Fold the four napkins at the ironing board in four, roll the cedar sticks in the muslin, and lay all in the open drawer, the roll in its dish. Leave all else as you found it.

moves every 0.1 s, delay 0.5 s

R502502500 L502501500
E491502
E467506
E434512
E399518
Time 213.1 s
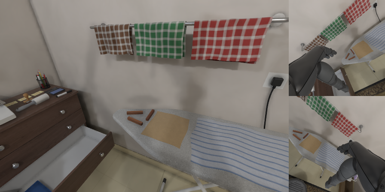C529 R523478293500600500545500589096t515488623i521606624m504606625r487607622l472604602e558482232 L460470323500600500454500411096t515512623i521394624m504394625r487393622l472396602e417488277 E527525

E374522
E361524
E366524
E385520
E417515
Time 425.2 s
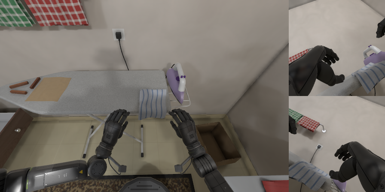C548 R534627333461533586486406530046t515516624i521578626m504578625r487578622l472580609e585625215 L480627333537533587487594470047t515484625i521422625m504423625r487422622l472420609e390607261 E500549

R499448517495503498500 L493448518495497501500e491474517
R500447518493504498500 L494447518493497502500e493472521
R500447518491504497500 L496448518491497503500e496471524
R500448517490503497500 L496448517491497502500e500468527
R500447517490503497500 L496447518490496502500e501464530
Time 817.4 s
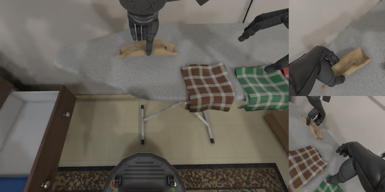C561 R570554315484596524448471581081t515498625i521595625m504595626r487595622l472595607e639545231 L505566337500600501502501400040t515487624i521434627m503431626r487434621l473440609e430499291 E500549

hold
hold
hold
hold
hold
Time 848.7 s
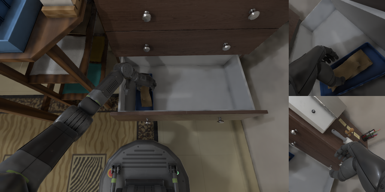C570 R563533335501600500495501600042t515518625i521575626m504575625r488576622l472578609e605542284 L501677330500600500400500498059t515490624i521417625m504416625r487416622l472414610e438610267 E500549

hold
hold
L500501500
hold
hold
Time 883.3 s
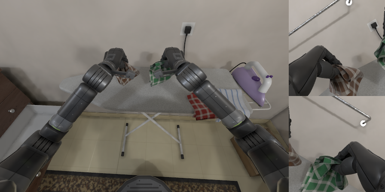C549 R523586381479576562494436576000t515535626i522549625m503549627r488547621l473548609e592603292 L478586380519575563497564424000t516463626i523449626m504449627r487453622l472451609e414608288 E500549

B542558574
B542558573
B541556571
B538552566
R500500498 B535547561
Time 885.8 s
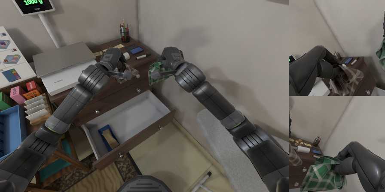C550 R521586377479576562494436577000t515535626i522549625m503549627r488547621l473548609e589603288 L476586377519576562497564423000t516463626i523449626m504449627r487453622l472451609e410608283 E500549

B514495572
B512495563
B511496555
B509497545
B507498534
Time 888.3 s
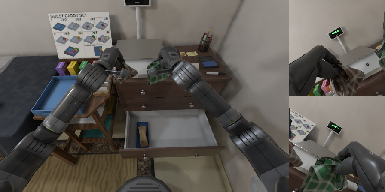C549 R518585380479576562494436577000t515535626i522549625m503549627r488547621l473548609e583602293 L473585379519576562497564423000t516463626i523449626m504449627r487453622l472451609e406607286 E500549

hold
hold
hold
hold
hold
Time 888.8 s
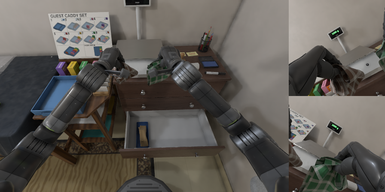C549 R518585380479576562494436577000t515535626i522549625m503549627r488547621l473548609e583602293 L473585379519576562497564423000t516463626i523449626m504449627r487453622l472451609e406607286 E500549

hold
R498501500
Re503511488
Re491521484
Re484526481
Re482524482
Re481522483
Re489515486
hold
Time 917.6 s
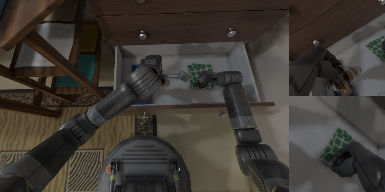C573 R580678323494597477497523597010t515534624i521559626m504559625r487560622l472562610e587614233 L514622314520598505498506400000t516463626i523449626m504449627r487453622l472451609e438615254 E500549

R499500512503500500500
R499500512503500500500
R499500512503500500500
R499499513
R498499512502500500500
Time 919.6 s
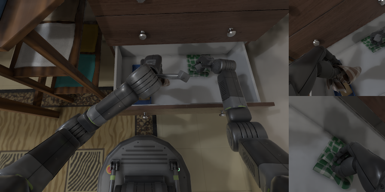C573 R580679350494600497496502600010t515534624i521559626m504559625r487560622l472562610e580611251 L514622314520598505498506400000t516463626i523449626m504449627r487453622l472451609e438615254 E500549

hold
hold
R498497498
R498494497
R499491496
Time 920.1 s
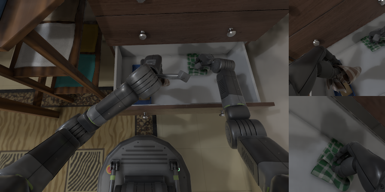C573 R580679354493600503496497600010t515534624i521559626m504559625r487560622l472562610e579611252 L514622314520598505498506400000t516463626i523449626m504449627r487453622l472451609e438615254 E500549

R499489495
R499490496
R499492497
hold
R499498498
hold
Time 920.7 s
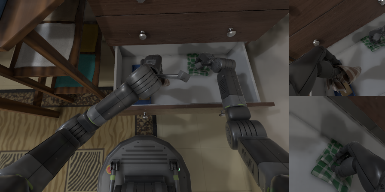C573 R580677353493600503496497600010t515534624i521559626m504559625r487560622l472562610e580611251 L514622314520598505498506400000t516463626i523449626m504449627r487453622l472451609e438615254 E500549

hold
hold
R499499499t500495500i500506500m500506501r500506500l500505500
R499498499t500489500i500511500m500512501r500510500l500511500
R499496499501499500500t500484500i500516500m500515500r500512500l500514500
R499495498501499501500t500482500i500518500m500517500r500514500l501514500
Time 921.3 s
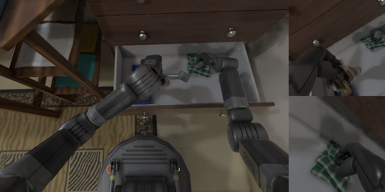C573 R580674352493600503496497600010t515534624i521559626m504559625r487560622l472562610e581612250 L514622314520598505498506400000t516463626i523449626m504449627r487453622l472451609e438615254 E500549

R499495498t500483500i500516500m500516500r500517500l501515500
R499494498t500489500m500511500
R499494499501500500500
R500494498l500502499
R499495498501500501500
R499495498
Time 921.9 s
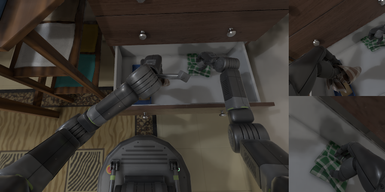C573 R580672352492600504496496600046t515516625i521578626m504577626r487575622l472578610e582611249 L514622314520598505498506400000t516463626i523449626m504449627r487453622l472451609e438615254 E500549

R499496499l500501500
R499496499
hold
hold
hold
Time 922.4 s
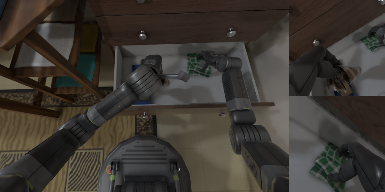C573 R580670352491600505496495600062t515508624i521585626m504585625r487586622l473587609e582612248 L514622314520598505498506400000t516463626i523449626m504449627r487453622l472451609e438615254 E500549

R497501500t500495500i500506500m500505500r500505500l500502500
R495503502499500499500
R493505503498500498500l500503499
R492507504497500498500l500503499
R492510503497500498500
R494511503498500498500
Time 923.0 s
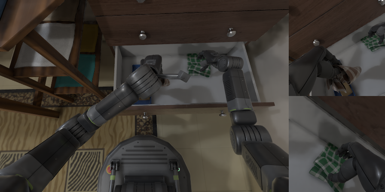C573 R580669352491599505496495600062t515508624i521585626m504585625r487586622l473588609e583612248 L514622314520598505498506400000t516463626i523449626m504449627r487453622l472451609e438615254 E500549

R496511501
R497511501
R499509500
R499506499
R499503498
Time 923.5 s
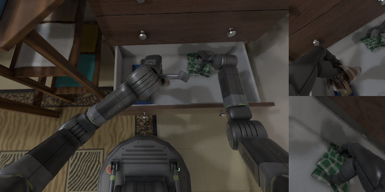C573 R578672354494600501496499600072t515503625i521591626m504590625r487590622l472592608e580611251 L514622314520598505498506400000t516463626i523449626m504449627r487453622l472451609e438615254 E500549

hold
hold
hold
hold
R498500499
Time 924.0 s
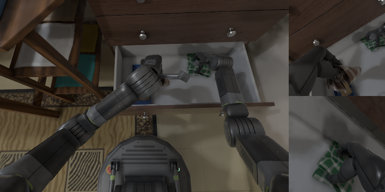C573 R577677354495600501496499600072t515503624i521591626m504590625r487590622l472593608e578611254 L514622314520598505498506400000t516463626i523449626m504449627r487453622l472451609e438614254 E500549

hold
R498501499
R499501499
R499502499
R499502498
R498502498
R498502498
hold
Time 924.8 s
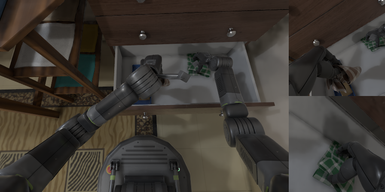C573 R577678355495600501496499600072t515503624i521591626m504590625r487590622l472593608e578611254 L514622314520598505498506400000t516463626i523449626m504449627r487453622l472451609e439615254 E500549

R499501499
R499502499
hold
R498502499
R498502498
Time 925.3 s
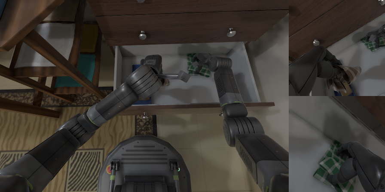C573 R577679354495600501496499600072t515503624i521591626m504590625r487590622l472593608e578611254 L514622314520598505498506400000t516463626i523449626m504449627r487453622l472451609e439615254 E500549

R498502498
R498503498499501500500
R499499499500500500500 L499500499
R499499498
Rm500502501
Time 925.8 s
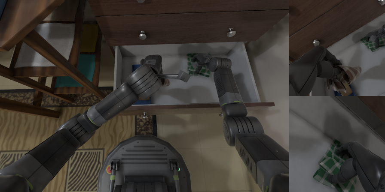C573 R577680355495600501496499600072t515503624i521591626m504590625r487590622l472593608e577610255 L514622314520598505498506400000t516463626i523449626m504449627r487453622l472451609e439615254 E500549

R498499498499500500500m500502500
hold
hold
hold
R498500498
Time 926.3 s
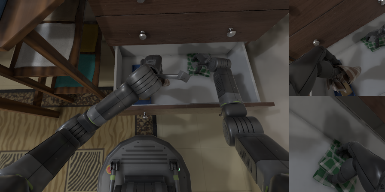C573 R577680355495600502496498600072t515503624i521591626m504590625r487590622l472593608e577610255 L514622314520598505498506400000t516463626i523449626m504449627r487453622l472451609e439615254 E500549

hold
R498500495m501500500
R499501491
R499501489
R499500488
R499501488
R499501489m499498501
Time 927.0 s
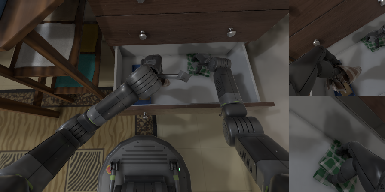C573 R577680355495600501496499600073t515503624i521591626m504591625r487590622l472593608e577611255 L514622314520598505498506400000t516463626i523449626m504449627r487453622l472451609e439615254 E500549

R499501489t500501500m499499501r500499500l500498501
R499501489t500506500i500498500m499498500r500496500l500496501
R500501488t501510500i500496500m500497500
R499501488t501512500i500495500m500495500l500497501
R499501489t500507500i500495500m500495500r500497500l500497500
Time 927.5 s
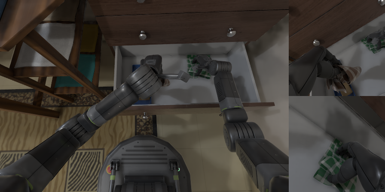C573 R577680350495600501496498600073t515503624i521591626m505592625r487590622l472593608e578613250 L514622314520598505498506400000t516463626i523449626m504449627r487453622l472451609e439615254 E500549

R499501489m500494500r500495500l500495500
R499501489i500497500m500494500r500494500l500494500
R499501489t500499500r500495500l500496500
R499501489m500496500r500496500l500497500
R499501489i500499500m500497500l500498500
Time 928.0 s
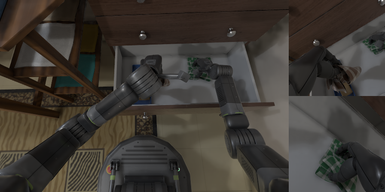C573 R577680345495600501496498600063t516512625i521587626m504591625r487587622l472589609e580614244 L514622314520598505498506400000t516463626i523449626m504449627r487453622l472451609e439615254 E500549

R499501489r500498500
R499501489l500499500
Ri500499500m500498500
Rr500499500
L499501500
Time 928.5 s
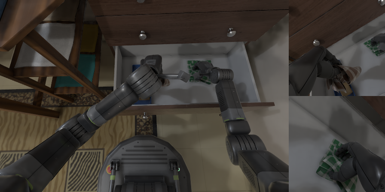C573 R577680341495600501496498600056t515514625i521584626m504586625r487580622l472582609e581616239 L514622314520598505498506400000t516463626i523449626m504449627r487453622l472451609e439615254 E500549

Rl500499500
hold
R499498499499501500500t500499500
R499492499
R498486500499500499500
R499483500499500499500t500496500i500502500m500501500r500507500l500508500
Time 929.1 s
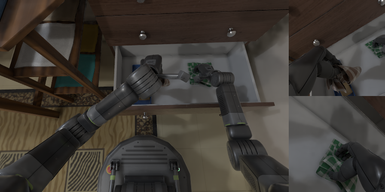C573 R577680337495600501496498600055t515514625i521583626m504584625r487578622l472580609e582616236 L514622314520598505498506400000t516463626i523449626m504449627r487453622l472451609e439615254 E500549

R498487500499500500500t500491500i500507500m500507500r500512500l501510500
R499494500t500491500i500508500m500508500r500512500l501509499
Rm500506500
Rl500503499
hold
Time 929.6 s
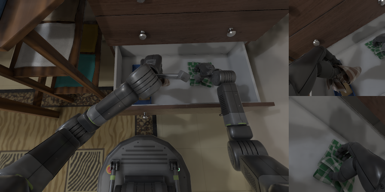C573 R577676337495600500497500600055t515513625i521583626m504583625r487578622l472579609e582616236 L514622314520598505498506400000t516463626i523449626m504449627r487453622l472451609e439615254 E500549

R499499499t500503500i500498500m500497500r500498500l499501500
R499497501t500509500i500493500m500491500r500492500l500492500
R498495502499500500500t500512500i500489500m500488500r500489500l500488501
R498493504t500511500i500489500m500488500r500489500l500490500
R498492506t500510500i500489500m500488500r500488500l499490500
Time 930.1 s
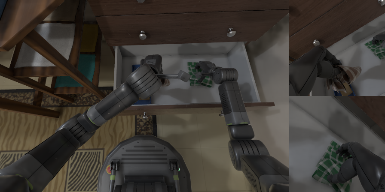C573 R577674337495600499497501600072t515504625i521590626m504590625r487590622l473589609e583616236 L514622314520598505498506400000t516463626i523449626m504449627r487453622l472451609e439614254 E500549

R498492508499499499500t500509500i500488500m500488500r500488500l500490500
R498493509498499499500t500509500i500488500m500490500r500489500l500491500
R498496509498500500500t500508500i500494500m500495500r500494500l500496500
R498498510498500500500t500504500i500496500m500497500l500498500
R498501511t500500499m500499500
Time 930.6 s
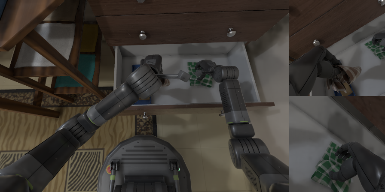C573 R577672339495600498497501600048t515515625i521579626m504577625r487579622l473579609e583615237 L514622314520598505498506400000t516463626i523449626m504449627r487453622l472451609e439614254 E500549

R498503512498500500500t500504499i500496499m500498500
R498505511498500500500t500502500i500499500m499500500
R498505510m500501500
R499507506499500500500m500501500
R499508503
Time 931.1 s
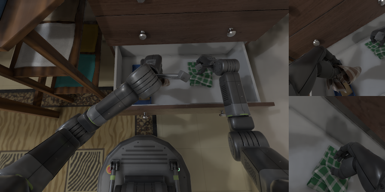C573 R577670344495600495497504600025t515526625i521567626m504566625r487567622l472569610e582614243 L514622314520598505498506400000t516463626i523449626m504449627r487453622l472451609e439614254 E500549

R499510501
R499510501
R499508500
R499506499
R499503499
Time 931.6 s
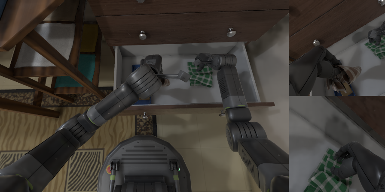C573 R576673349495600493497507600023t515528624i521565626m504566625r487567622l472569610e580612250 L514622314520598505498506400000t516463626i523449626m504449627r487453622l472451609e439614254 E500549

hold
R499500499
hold
hold
hold
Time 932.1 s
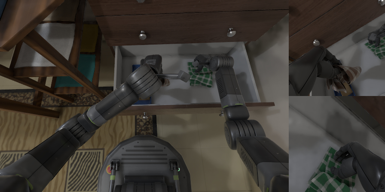C573 R576677349495600493497507600023t515528624i521565626m504566625r487567622l472569610e579611252 L514622314520598505498506400000t516463626i523449626m504449627r487453622l472451609e439614254 E500549

hold
R499501499
hold
R498502498
hold
R499502498
R500502499
R499502499
R499502499
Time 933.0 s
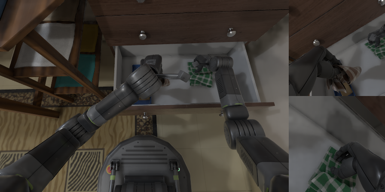C573 R576678349495600493497507600023t515528624i521565626m504566625r487567622l472569610e578611252 L514622314520598505498506400000t516463626i523449626m504449627r487453622l472451609e439614254 E500549

R499502499
R499502499
R498501499
R498502498
R499503498
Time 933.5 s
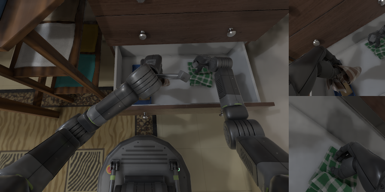C573 R576679349495600493497507600023t515528624i521565626m504566625r487567622l472569610e578611252 L514622314520598505498506400000t516463626i523449626m504449627r487453622l472451609e439614254 E500549

R499499499i500501500 L499500499
hold
hold
Ri500501499
hold
